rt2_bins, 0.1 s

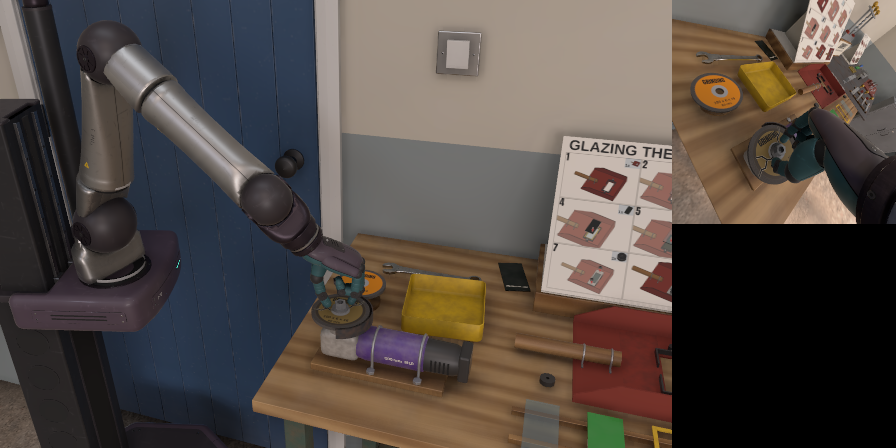R 518 -154 122, -1 0 -100, 97 26 -1, 15, tips 15 26 124, 16 68 125, 6 44 74, -10 40 66, -22 39 60. Base. Camera 577 -1032 735, -6 88 -47, 100 6 -2

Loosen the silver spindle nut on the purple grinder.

0 128 128 128 128 128 105 214 128 128 128 128 128 128 128 128 128 128 128 128 128 128 128 128 128 128
